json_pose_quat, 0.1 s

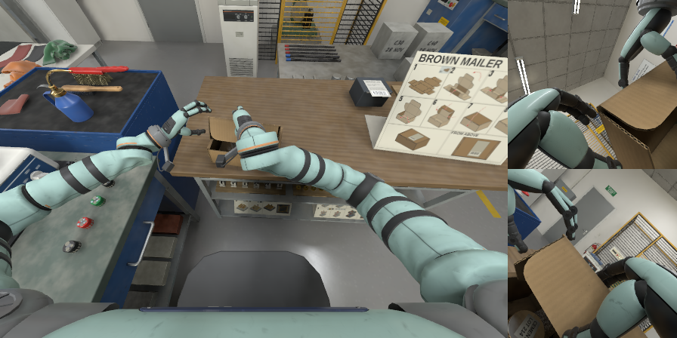R 494 42 1000, 48 11 -87, 85 20 50, 59, tips 13 3 104, 18 75 105, 4 75 105. L 524 148 1004, 56 -68 -48, -29 37 -88, 59, tips 13 -3 105, 18 -75 105, 3 -75 105. Base. Head 0 50. Camera 133 1 1354, 53 0 -85, 0 -100 0
{"right": {"position": [0.494, 0.042, 1.000], "rotation": [0.161, 0.602, 0.756, 0.200], "gripper": 0.059, "thumb": [0.013, 0.003, 0.104], "index": [0.018, 0.075, 0.105], "middle": [0.004, 0.075, 0.105]}, "left": {"position": [0.524, 0.148, 1.004], "rotation": [0.177, -0.286, 0.810, -0.481], "gripper": 0.059, "thumb": [0.013, -0.003, 0.105], "index": [0.018, -0.075, 0.105], "middle": [0.003, -0.075, 0.105]}, "base": [0.000, 0.000, 0.000], "head": [0.000, 0.879]}

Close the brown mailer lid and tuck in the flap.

{"right": {"position": [0.492, 0.042, 0.988], "rotation": [0.161, 0.601, 0.757, 0.201], "gripper": 0.057, "thumb": [0.013, 0.004, 0.104], "index": [0.018, 0.074, 0.105], "middle": [0.004, 0.074, 0.105]}, "left": {"position": [0.524, 0.179, 1.026], "rotation": [0.176, -0.286, 0.810, -0.481], "gripper": 0.058, "thumb": [0.013, -0.004, 0.105], "index": [0.018, -0.074, 0.105], "middle": [0.003, -0.074, 0.105]}, "head": [-0.001, 0.879]}
